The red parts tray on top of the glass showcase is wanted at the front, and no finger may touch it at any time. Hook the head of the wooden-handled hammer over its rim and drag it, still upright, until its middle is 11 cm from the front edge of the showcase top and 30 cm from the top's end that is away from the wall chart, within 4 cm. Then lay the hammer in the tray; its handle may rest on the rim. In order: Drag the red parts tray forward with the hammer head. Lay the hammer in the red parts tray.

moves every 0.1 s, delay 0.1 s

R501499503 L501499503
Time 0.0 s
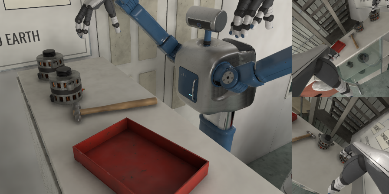C528 R448571535500600500414500450136t521485675i530648677m506649678r482650673l460647646e471556655 L586549464500600500586500550136t521515675i530352677m506351678r482350673l460353646e685570498

hold
Li501500500m501500500r500515502l500503502
Li503500500m502500500r501559491l502531509
Lm503500500r502584458l509576494
Li503499500r503573424l511587455
Lr501534433l506556432
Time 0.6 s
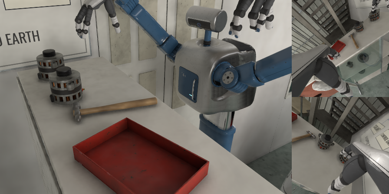C528 R448571535500600500414500450136t521485675i530648677m506649678r482650673l460647646e471556655 L586550464500600500586500551136t521515675i533352677m508351678r484425648l466409651e685570498

Lr501508468l502517450
Lr501500496l501500480
Li500501500r501499496l501499494
L498503500500500502500t500496501i500504501m500504500l501499495
L495510496500501506500t500493502i500507501m500507500r500499495
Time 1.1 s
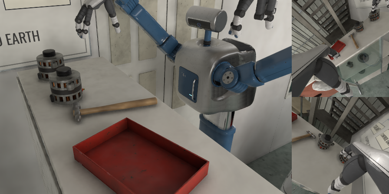C528 R448571535500600500414500450136t521485675i530648677m506649678r482650673l460647646e471556655 L586550464500600500586500551136t521516675i534355678m509351678r486443597l470445587e685570498

L492519489501502511500t500490501i500506499m500510500
L489526483502502515500t500490500i500504498m500511500
L487530480503502517500t500489500m500511500
L486530481502503517500t500490500i500504499m500511500
L487527484502503515500t500490500i500507500m500511500
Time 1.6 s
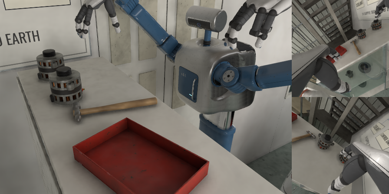C528 R449571535500600500414500450136t521485675i530648677m506649678r482650673l460647646e471556655 L579562456477597503586519548114t522501677i533365678m509367678r486443594l470445585e689589486

L488520490501502512500t500489500i500510500m500511500
L489515495501501509500t500489500i500510500m500511500
L490512498500500507500t500489500i500510500m500511500
L492512497500500506500t500490500i500511500m500511500
L492512496500500506500t500491500i500511500m500511500
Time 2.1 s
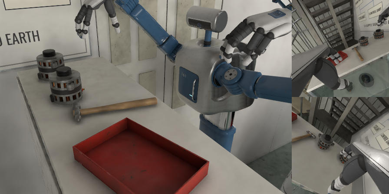C528 R448571535500600500414500450136t521485675i530648677m506649678r482650673l460647646e471556656 L572572449458591506581534547081t522484677i533380678m509384678r486443594l470445585e685616469

R502499501 L491512495501500505500t500491500i500511500m500505500
L490511494501500504500t500492500i500510500m500505500e449539467
L490511494501499503500t500498500i500505500m500504500
L491512496501499502500t500497500i500504500
L491511499500499502500t500497500l500500499e480521493
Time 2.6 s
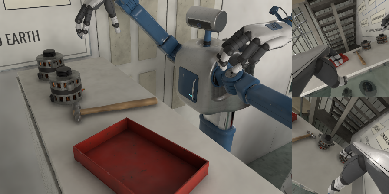C528 R448571534500600500414500450136t521485675i530648677m506649678r482650673l460647646e471556655 L565577446449585507577542549058t522474677i533394678m509395678r486443594l470445585e660640452

L493509501500499502500t500501500i500501500l500500499e484518495
L491509501500498503500t500500499i500501500l501500500
L478514498502495504500t499500500i501500500l501500500
L462520494503491504500t500498500
L453519494504488502500
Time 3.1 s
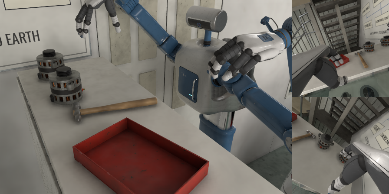C528 R449571536500600500414500450136t521484675i530648677m506649678r482650673l460647646e471556656 L557584444442581506571546554056t521473676i534396678m509396678r486443594l470445584e649652449

L453515498504486500500
L462508503503488498500
L476502506502491498500e516471503
Re500500496 L487498506502493499500e502482500
L489498506502494500500e486493495
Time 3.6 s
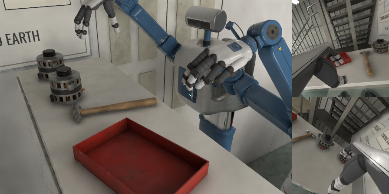C528 R448572534500600500414501450136t521484675i530648677m506649678r482650673l460647646e471556656 L537590442445583500560540570055t521471677i534396678m509396678r486443594l470445584e653644450

L487500504501494499500
L483500503501493498500
L477501503502491497500
L471500505503490495500
L467499507504488493500
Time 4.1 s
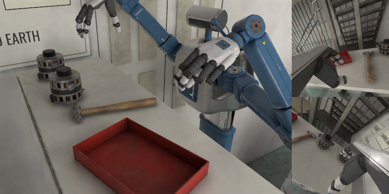C528 R449571535500600500414500450136t521484675i530648677m506649678r482650673l460647646e471555656 L529590443448585496551535579055t521471677i534396678m509396678r486443594l470445584e639641446

L463498510504486492500
L463498512504485492500e444475499
L469497512503486493500e464470502
L476497509502488494500e482465504
L479497507502490494500e492462505
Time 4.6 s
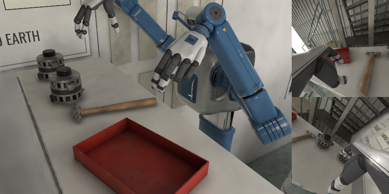C528 R447572535500600500414501450136t521484675i530648677m506649678r482650673l460647646e471556656 L510591446461592493534522591055t521471677i534396678m509396678r486443594l470445584e610630444

L479499504503490495500e494460507
L477500503503489495500e491459509
L474500504503489495500e486457512
L468500506503488495500e481453516
R497500504 L464500507504487494500e476450520
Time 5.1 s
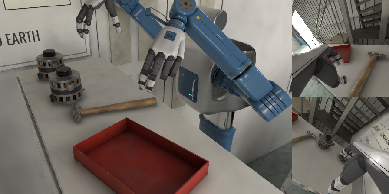C528 R449571535500600500414500450136t521484675i530648677m506649678r482650673l460647646e472555655 L499591448472596492518514597055t521471677i534396678m509396678r486443594l470445584e605608448

L461499509504485493500e469448526
L460499510504484492500e461448532
L459499509504484492500e454451537
L459499507504484493500e448456542
L458504505504484493500e443465546
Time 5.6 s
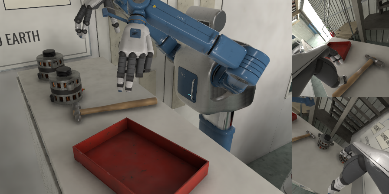C528 R448571536500600500414500450136t521484675i530648677m506649678r482650673l460647646e471555656 L478592451489599495492504600055t521471677i534396678m509396678r486443594l470445584e588581463

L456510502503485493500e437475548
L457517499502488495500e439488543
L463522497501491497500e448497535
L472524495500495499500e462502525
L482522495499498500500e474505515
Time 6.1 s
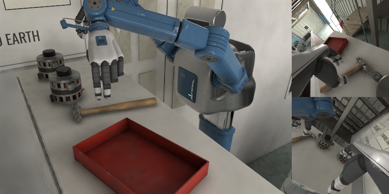C528 R448571535500600500414500450136t521484675i530648677m506649678r482650673l460647646e472555655 L457600450501600501470500595055t521471677i534396678m509396678r486443594l470445584e561570484

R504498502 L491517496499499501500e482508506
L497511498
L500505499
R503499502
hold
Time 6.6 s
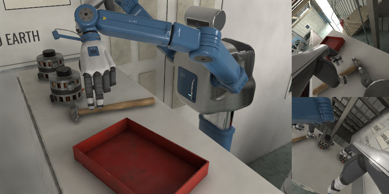C528 R449571535500600500414500450136t521484675i530648677m506649678r482650673l460647646e472555656 L452607448500600500469500595055t521471677i534396678m509396678r486443594l470445584e555571487

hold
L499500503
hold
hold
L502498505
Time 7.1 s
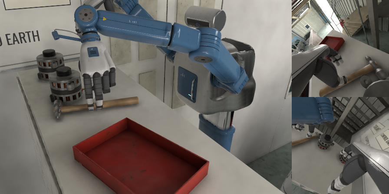C528 R448571535500600500414500450136t521484675i530648677m506649678r482650673l460647646e472555655 L452608448500600500469500595055t521471677i534396678m509396678r486443594l470445584e555571487

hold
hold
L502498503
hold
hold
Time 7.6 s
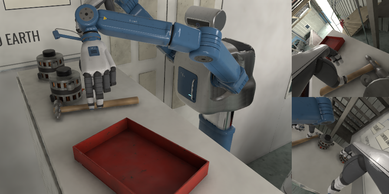C528 R449571535500600500414500450136t521484675i530648677m506649678r482650673l460647646e472555656 L452607449500600500469500595055t521471677i534396678m509396678r486443594l470445584e555571487

L496500506500501500500t500497500i499504500m500503500
L490499511500502500500t500495500i499505500m500505500
L485500516500503500500i500505500
L484502518500503500500t500496500i500504500m500505500
L488508515m500501500
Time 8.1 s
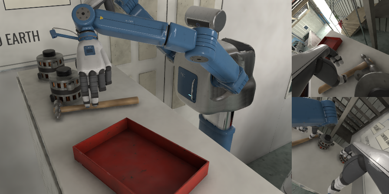C528 R448571535500600500414500450136t521484675i530648677m506649678r482650673l460647646e472555655 L447608453500600500472500596045t522467677i534401678m509400678r486443594l470445584e552571489

L494514510500501500500t501488498i499506499m500505499r500500497l500499498
L500516505t500498500i500501500m500501500r500501500l500500501
L503514501t500495499i500503499m500504499r500500499l500500499e495507499
L503511500t499505501i501498501m500499501r500500502l500501501
L503508500i500498500
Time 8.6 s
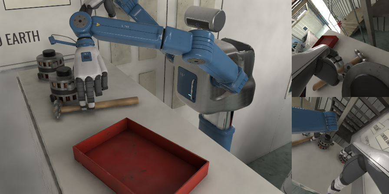C528 R448571536500600500414500450136t521484675i530648677m506649678r482650673l460647646e472555656 L444615456501600500473500596034t522461676i533405677m508405677r486443593l470444584e550574489

L502506502
L501503502
L500503503
Lm501499500
hold
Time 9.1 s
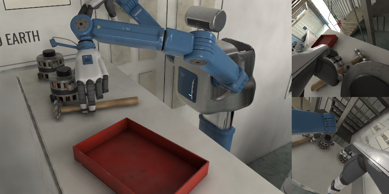C528 R449571535500600500414500450136t521484675i530648677m506649678r482650673l460647646e472555656 L445617455500600500473500596039t521463676i533403678m509403678r486443594l469445584e550574488

hold
Lt500500501m500502500
Lt500496500i500504500m500505500
hold
Lt500495500i500504500m500505500
Li500504500m500505500
